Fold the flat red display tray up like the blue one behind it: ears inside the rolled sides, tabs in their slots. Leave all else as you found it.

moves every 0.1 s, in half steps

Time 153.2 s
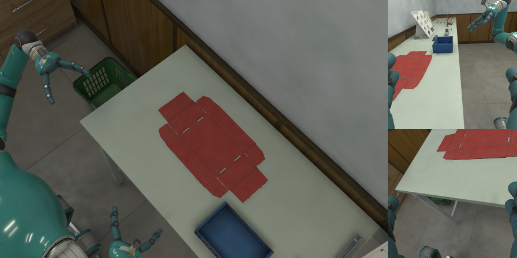C566 R471798302519549585585535460126t500425646i512574647m488574647e474833216 L409791414570507429429509430126t500575645i512426647m488426647e329848439

hold
R500496500 L500496500
R500488500e507492507 L500488500e506492499
R498478498e509484511 L498478498e510484497
R498470498e509474511 L498468498e510474495
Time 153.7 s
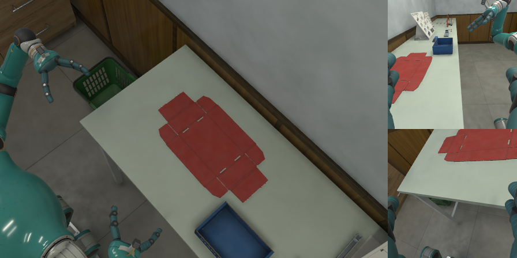C566 R471794302519549585585535460126t500425646i512574647m488574647e476831217 L409788414570507429429509431126t500575645i512426647m488426647e330846439

R500460500e509464509 L500460500e510464497
R500450500e509454509 L500450500502500500500e512456499
R500446500502500498500e509450507 L500446498e512452499
R500450500e507452505 L500448498e508454499
R500458500e502460504 L500458500e504462498
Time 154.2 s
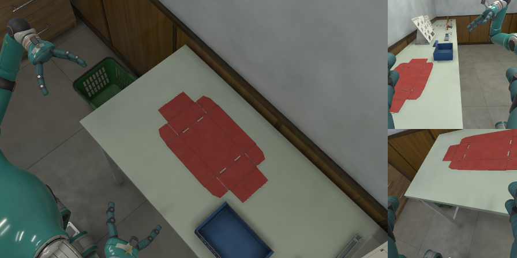C566 R471781302520548585585535460126t500425646i512574647m488574647e478819219 L409774413570508429429510431126t500575645i512426647m488426647e333834438

R500462500e502462504 L500460500e502464496
R500458498e502458504 L500458500500500498500e502460496
R498460498e500460502 L500460500e502462496
R498462500e500462500 L500462500e501462494
R500460500e500460502 L498458498e503458494
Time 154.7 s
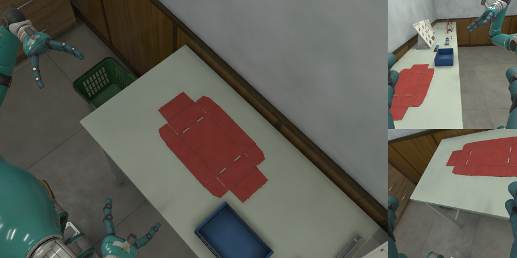C566 R471770302520548585585535461126t500425646i512574647m488574647e478808220 L408763413570507429429511431126t500575645i512426647m488426647e334823437

R500456498e498458502 L498456498e503456494
R500456498e498458500 L500456500e501454494
R498460500e496462498 L500458500e499456492
R498460500e494462499 L498460498502500500500e499456490
R500458498502500498500e494460499 L498458498e499454488
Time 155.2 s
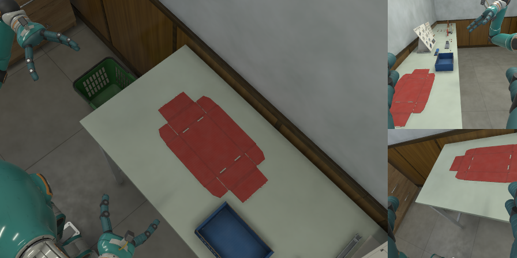C566 R471758301520548585585535461126t500425646i512574647m488574647e478796220 L408750413570507429429511431126t500575645i512426647m488426647e334811435

R500456498e494460497 L500456500e499452488
R498460500e492460497 L500460500e497454486
R500462500e489460495 L500462500e496454482
R500464500e487462495 L502464500e496454480
R502468502498500502500e485466493 L502470502e494456479
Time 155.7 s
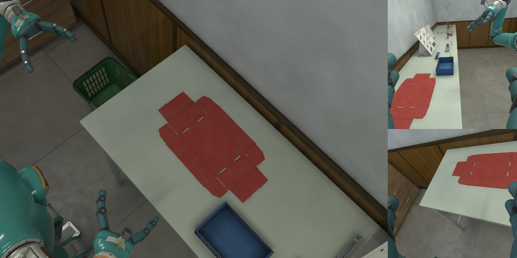C566 R470748301520548586585534461126t500425646i512574647m488574647e475786219 L408740413570507429429511431126t500575645i512426647m488426647e333798431

R502478502e483474494 L504482504498500502500e491464475
R504490504e490486497 L505494506e494478482
R505502506498502502500e496494498 L507504505498498502500
Re502500502 L504508504
L498496498500500500500
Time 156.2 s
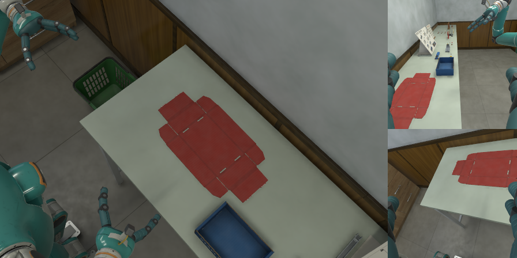C566 R472746302519550585584536460126t500425646i512574647m488574647e473782218 L409739414570507429429509430126t500575645i512426647m488426647e332793427

hold
R500498498
hold
L500496500 B505496499
B514490499
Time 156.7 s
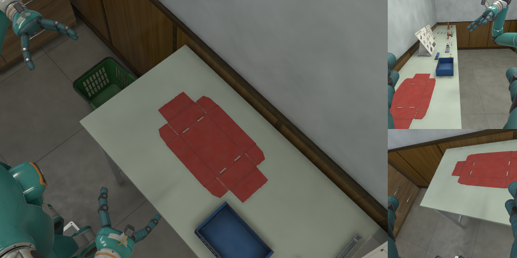C566 R472745302520549585584535460126t500425646i512574647m488574647e474782218 L410739414570507429429509431126t500575645i512426647m488426647e333793427

B523484498
B531479497
B538474496
B543470496
B547467496
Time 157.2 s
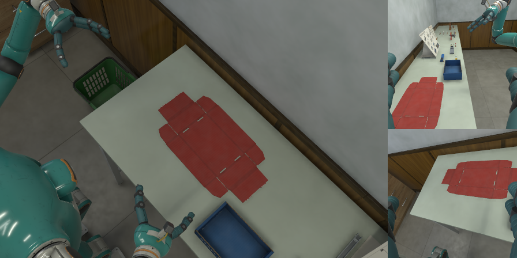C566 R496746304521549584584535458126t500425646i512574647m488574647e494782220 L435739417569507428428509431126t500575645i512426647m488426647e356793431

B549465495
B549465495
B548466495
B545469496
B541472496
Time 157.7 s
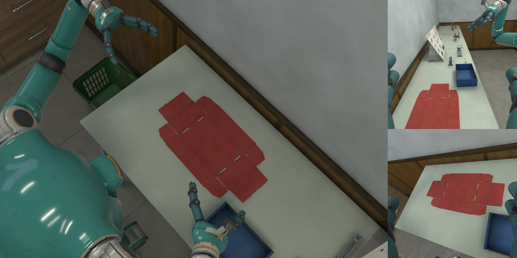C566 R529746306522549584583536457126t500425646i512574647m488574647e525782222 L470739420568507427426509433126t500575645i512426647m488426647e390793435

B535476497
B528480497
B519486498
B510493499
R492496499
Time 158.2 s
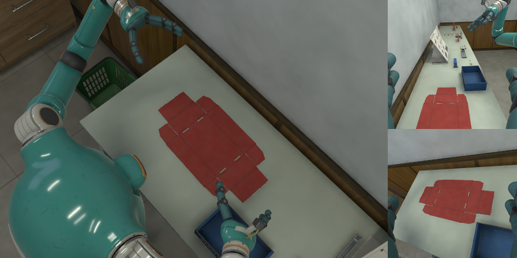C566 R543746307523549584583536457126t500425646i512574647m488574647e540782223 L485739421567507426426509433126t500575645i512426647m488426647e408793437

hold
hold
hold
hold
hold
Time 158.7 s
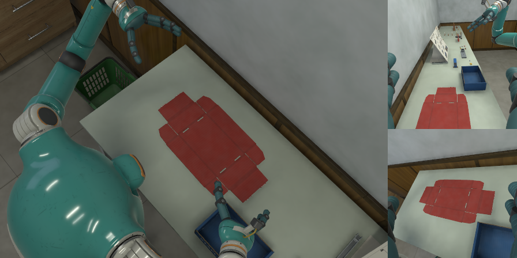C566 R542746307523549584583536456126t500425646i512574647m488574647e540782223 L484739421567507426426509433126t500575645i512426647m488426647e408793437

hold
hold
hold
hold
R500500500 L500500500
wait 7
L502498498496500502500
L502494496494500503500
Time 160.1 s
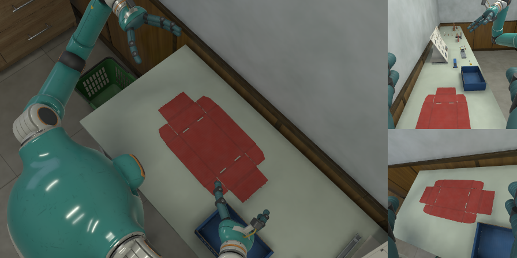C566 R542745307523549584583536456126t500425646i512574647m488574647e540782223 L484739421567507426426508433126t500575645i512426647m488426647e408793437

L501490492490502505500
L503486490487502507500
L505482487483502508500e498494502
L505480485481504510500e496492504
L504478483477504512500e498492504
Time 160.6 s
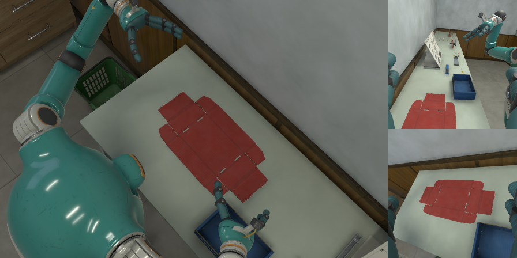C566 R542745307523549584583536456126t500425646i512574647m488574647e540782223 L485734418565501424424494435126t500575645i512426647m488426647e408792438

L506474481473504515500e500492504
L506470479470506517500e500490504
L506468479466508521500e500490504
L506466479462510524500e500490504
L506466479460510526500e500490504
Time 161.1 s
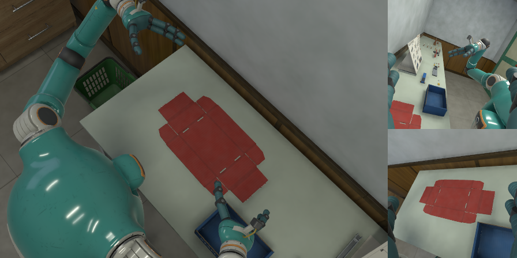C566 R542745307523549584583536456126t500425646i512574647m488574647e540782223 L486727413561491422424465445126t500575645i512426647m488426647e408789439

L506464479457512528500e498490504
L508462477455514533500e498488504
L510462479451516535500e500486504
L510460481447518537500
L513462485446520542500
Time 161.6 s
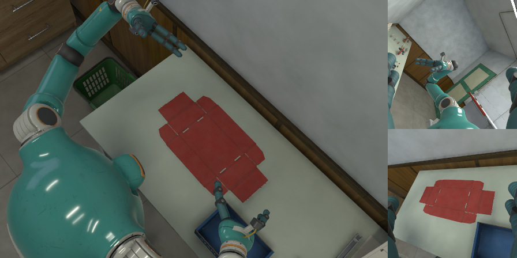C566 R542745307523549584583536456126t500425646i512574647m488574647e540782223 L489715406556472422438423483126t500575645i512426647m488426647e408786440

L515464486444522546500
L517466490442522548500
L519468492439524550500
L524470496437528553500
L528474501435530555500
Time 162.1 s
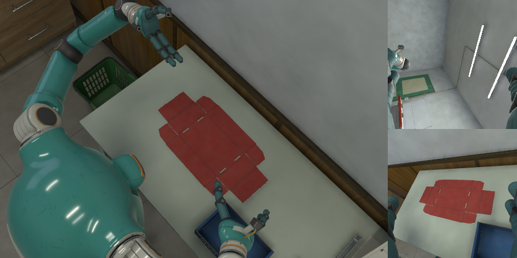C566 R542745307523549584583536456126t500425646i512574647m488574647e540782223 L494705404555455429482411542126t500575645i512426647m488426647e408782441

L531480505433530555500
L535486507429530557500
L539492510428530560500
L542500514426532560500
L546510518424532560500
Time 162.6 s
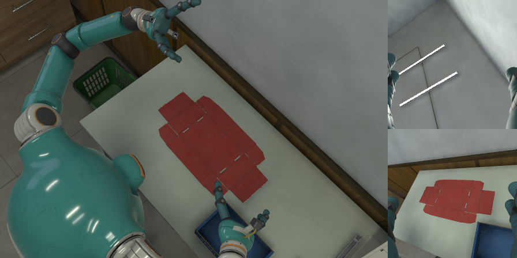C566 R542745307523549584583536456126t500425646i512574647m488574647e540782223 L504702407564445446539464584126t500575645i512426647m488426647e406776443

L548518521422530560500e496486502
L549528523419526558500
L549538523417524559500
L549548525415522557500
L547558525413520555500
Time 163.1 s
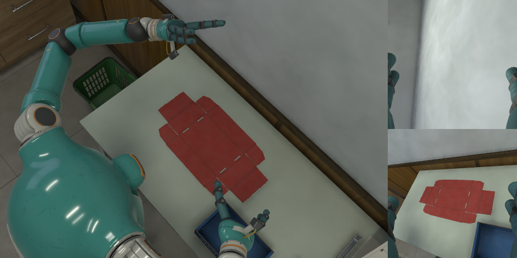C566 R542745307523549584583536456126t500425646i512574647m488574647e540782223 L518711413582453469555555563126t500575645i512426647m488426647e405772444

L545568528413516555500e494484503
L539574526415510553500e492478503
L531582527415506551500e490480503
L525590526412500549500e490482503
L519596524414496547500e492482503
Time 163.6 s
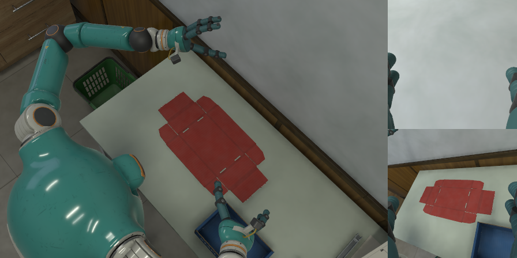C566 R542746307523549584583536456126t500425646i512574647m488574647e540782223 L528731421597477488522597498126t500575645i512426647m488426647e403768444

L510598523418490544500e492482501
L502602520420486544500e492482501
L494600517424480542500e492482501
L486602518426476540500e492484501
L478598516431472537500e492484501
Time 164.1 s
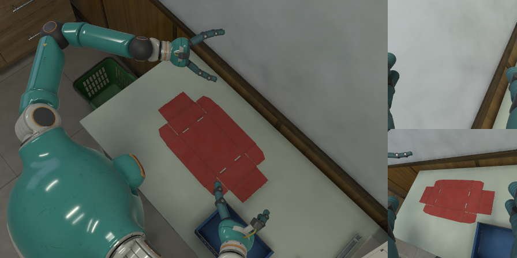C566 R542745307523549584583536456126t500425646i512574647m488574647e540782223 L528762427598519505491565425126t500575645i512426647m488426647e401764444

L471598513435470537500e492486501
L465592510439468534500e494486501
L459584508445466534500e494486501
L454582507451464533500e494488501
L454574505455462529500e496488500
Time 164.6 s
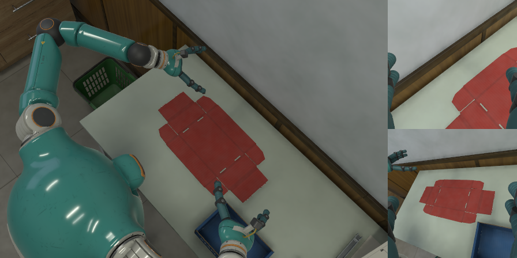C566 R542745307523549584583536457126t500425646i512574647m488574647e540782223 L518788430583555513506515401126t500575645i512426647m488426647e399760445

L452568503459462528500e496490500
L452560503464464526500e496492500
L452552503470466523500e494490499
L452550501474468523500e496492498
L456542498476470521500e496492500
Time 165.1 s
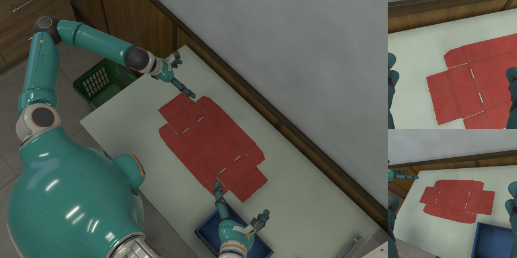C566 R542745307523549584583535457126t500425646i512574647m488574647e540782223 L504804431562577517539488409126t500575645i512426647m488426647e397758444

L460538498480474518500e498496500
L464528500483476516500e498496500
L466522499487478515500e496494500
L470522497489482513500e500496500
L478514498493486509500e498496500
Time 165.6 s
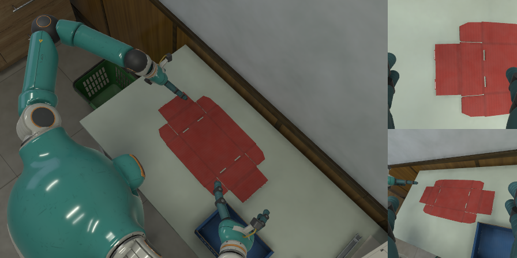C566 R542745307523549584583536456126t500425646i512574647m488574647e540782223 L494812430546587516560483422126t500575645i512426647m488426647e396757445

L484512500495490507500
L490506499496494504500
L496504500
hold
L500500500
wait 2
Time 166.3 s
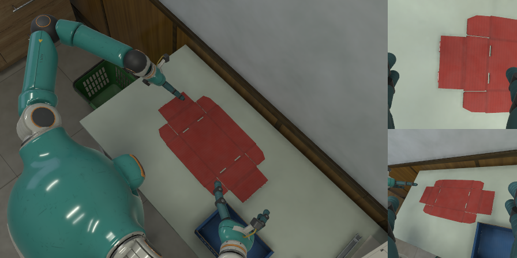C566 R542745307523549584583536456126t500425646i512574647m488574647e540782223 L491814430542589516565483426126t500575645i512426647m488426647e396757445

hold
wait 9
R496500504500498504500
R491502509501496508500
R483504514503492514500
R476504521504490522500
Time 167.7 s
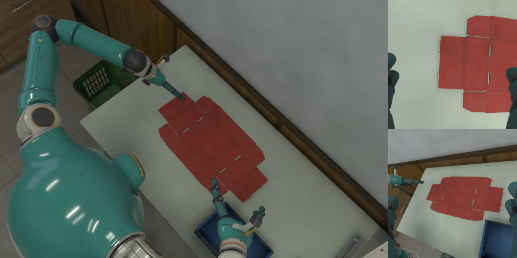C566 R539746309515549586581543461126t500425646i512574647m488574647e541782224 L491814430542589516565483426126t500575645i512426647m488426647e396757445

R468502525503488528500
R459502528504484536500e502494502
R453500531504482544500e502498502
R449496531503482552500e505498506
R445490530502480560500e507498507
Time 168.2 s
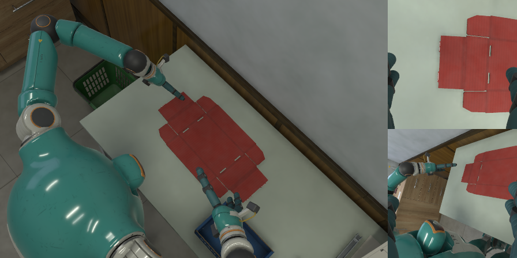C566 R528746317486547587566570472126t500425646i512574647m488574647e542781225 L491814430542589516565483426126t500575645i512426647m488426647e396757444

R442482528501480568500e507498507
R444476528498482577500e507500509
R450466527494482583500e507498509 L500498500500498500500
R460458526489484592500e507498509
R477450526484486600500e507498511
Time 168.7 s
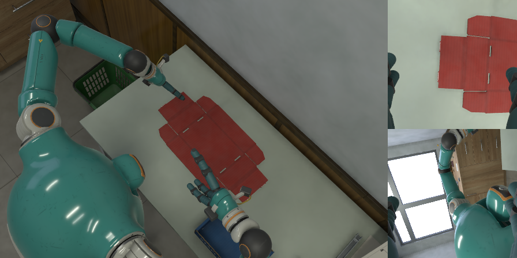C566 R512736325441519579495596473126t500425646i512574647m488574647e544779227 L491814430542589516565483426126t500575645i512426647m488426647e396757444

R495444531479486607500e507498511
R516444537473488613500e507498511
R541450544468490618500e507498509
R566462556462492622500e507498509
R591478565456494625500e507498509
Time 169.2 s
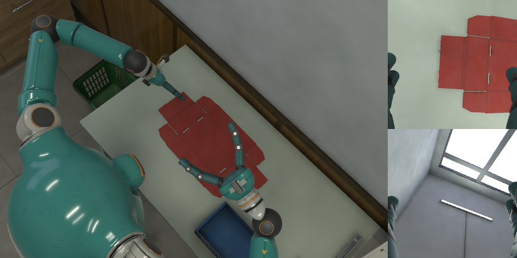C566 R522722337441470575420530448126t500425646i512574647m488574647e546778230 L491814430542589516565483426126t500575645i512426647m488426647e396757444

R612508573453496629500e505498510
R627542582449500634500e505498508
R635580583445502636500e505498508
R635622581443506638500e507496507
R622652572442508641500e507492509
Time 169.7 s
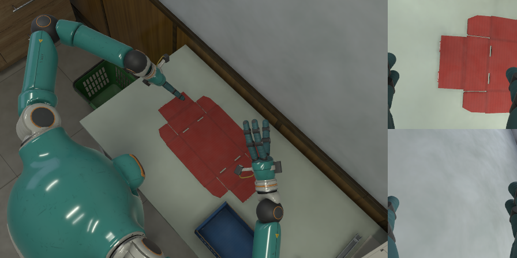C566 R559743360491467594464413466126t500425646i512574647m488574647e548777233 L491815430542589516565483426126t500575645i512426647m488426647e396757444

R594658557443510636500e509486513
R560638540450514622500e511478513
R537618526456518607500e514474515
R520592514463520596500e514468515
R515578505469524588500e512468515
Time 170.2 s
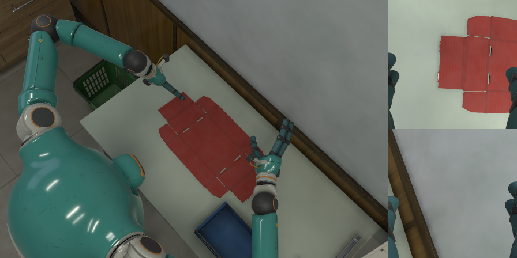C566 R573777368518514597561421500126t500425646i512574647m488574647e551772237 L491814430542589516565483426126t500575645i512426647m488426647e396757444

R510574495470528581500e510468515
R505568487472530577500e509466513
R502566480473534571500e507468511
R499564472474538565500e507470509
R499554466476538559500e505470508
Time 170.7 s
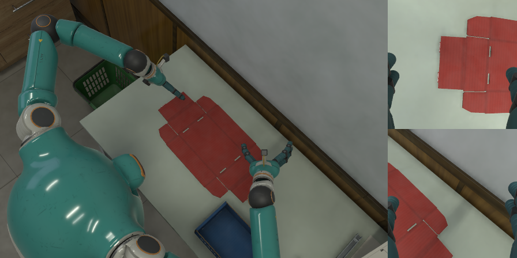C566 R574794364524548585595471489126t500425646i512574647m488574647e553763240 L491814430542589516565483426126t500575645i512426647m488426647e396756444

R496556462475540555500e505476510
R496542460477540547500e503474508
R494542456476540543500e503476508
R494536456478538536500e501480506
R494528460481536532500e500482504
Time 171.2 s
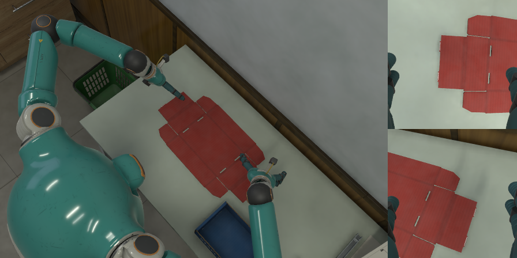C566 R573808352524575562589508456126t500425646i512574647m488574647e554757242 L491814430542589516565483426126t500575645i512426647m488426647e396757444

R494522462483534528500e500482504
R492526463484530524500e500488504
R495514466486526518500e500486500
R493512471487522513500e500490502
R494510479491518511500e500494502
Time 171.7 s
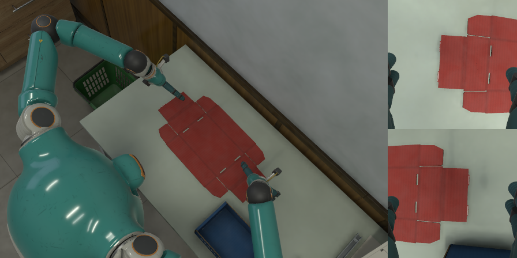C566 R571813342522587543570517430126t500425646i512574647m488574647e554753242 L491814430542589516565483426126t500575645i512426647m488426647e396757444

R496504484493514509500e500492502
R499506488495508507500
R500502496498504502500
R500500500
hold
R500500500
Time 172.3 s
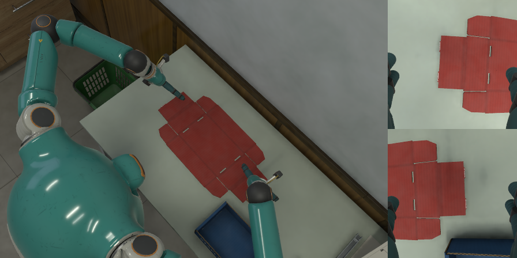C566 R570814340521589540565518426126t500425646i512574647m488574647e554752242 L491814430542589516565483426126t500575645i512426647m488426647e396757444

hold
R502504500498500502500t500507500i500493500m500493500 L502506500498502502500t500492500i500508500m500508500
R502514502494498505500t500512500i500488500m500488500 L502516502494502505500t500488500i500512500m500512500
R503524506493498507500t500511500i500489500m500489500 L502524502493502507500t500489500i500511500m500511500
R505526506493498509500t500509499i500490499m500490499 L502526504493502509500t500491500i500511500m500511500
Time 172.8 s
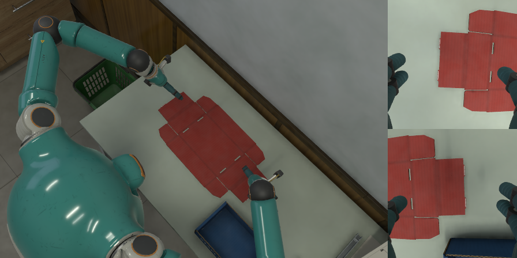C566 R571817340518591537565517426111t500435646i512563647m488563647e555754244 L491817430540591513565482426110t500564646i512437647m488437647e397758445

R504526504493498509500t500507500i500489500m500489500 L502526504493502509500t500493500i500511500m500511500
R504524504493498509500t500506500i500489500m500489500 L502526502493502509500t500494500i500511500m500511500
R502524504493498509500t500506500i500488500m500488500 L502526502493502509500t500494500i500511500m500511500
R504524504493498507500t500507500i500489498m500489498 L504526504493502509500t500494500i500511498m500511498
R504526504493498507500t500507499i500489493m500489493 L504526504493502509500t500493500i500511494m500511494
